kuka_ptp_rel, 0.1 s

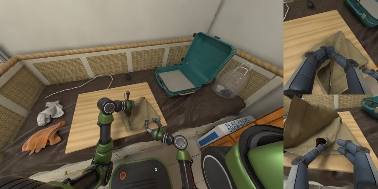R joints 9 -37 135 71 -71 30, 410 -119 66, 89 26 -37, 27 -96 -3, 33, tips 0 -25 145, 12 24 147, -12 24 146. L joints -17 8 133 43 -97 93, 521 1 175, 65 -25 -72, -36 -93 0, 0, tips 0 1 144, 12 1 145, -12 -5 148. Torso joints 238. Base. Head -8 48. Camera 109 -11 720, 66 -9 -74, -14 -99 0

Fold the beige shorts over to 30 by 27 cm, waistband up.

R: GRIP(33.0)
